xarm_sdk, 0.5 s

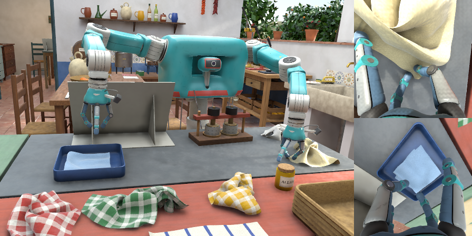R 477 -576 149, -1 -6 -100, -8 -100 6, 26, tips 0 -20 123, 78 0 121, 0 19 123, -75 0 122. L 588 155 13, 0 2 -100, 91 41 1, 9, tips 0 11 123, 96 0 109, 0 -12 123, -96 0 108. Base. Camera 1489 -644 452, -91 32 -26, 32 95 4
right.set_servo_cartesian([476.6, -575.7, 149.4, 176.7, 0.6, -4.5])
right.set_gripper_position(174)
right.move_thumb(0.0, -19.8, 123.2)
right.move_index(78.4, 0.0, 121.1)
right.move_middle(0.0, 19.4, 122.9)
right.move_ring(-75.1, 0.0, 122.1)
left.set_servo_cartesian([588.1, 154.6, 12.8, 179.6, -0.8, 114.0])
left.set_gripper_position(63)
left.move_thumb(0.0, 10.8, 123.0)
left.move_index(96.2, 0.0, 108.6)
left.move_middle(0.0, -12.0, 123.4)
left.move_ring(-96.0, 0.0, 108.3)
base.move(0.0, 0.0, 0.0)

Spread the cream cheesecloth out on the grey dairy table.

right.set_servo_cartesian([476.8, -575.6, 149.4, 176.7, 0.6, -4.5])
right.set_gripper_position(175)
right.move_thumb(0.0, -19.6, 123.9)
right.move_index(78.3, 0.0, 121.2)
right.move_middle(0.0, 19.5, 122.9)
right.move_ring(-75.0, 0.0, 122.2)
left.set_servo_cartesian([588.4, 154.8, 12.0, 179.6, -0.8, 114.0])
left.set_gripper_position(0)
left.move_thumb(0.0, 1.2, 122.8)
left.move_index(95.9, 0.0, 108.9)
left.move_middle(0.0, -1.0, 124.5)
left.move_ring(-96.3, 0.0, 108.0)
base.move(0.3, 0.0, 0.0)
